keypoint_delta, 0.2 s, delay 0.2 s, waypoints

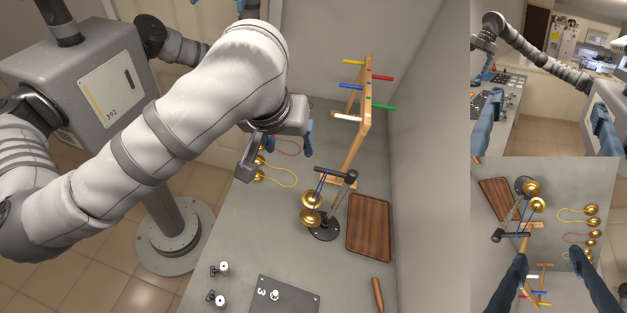R 90 353 320, 34 87 36, -91 21 35, 60. L -59 221 719, -41 7 -91, -91 -5 41, 124. Camera 1572, -3 77 64, 100 4 0

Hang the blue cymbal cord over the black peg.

done
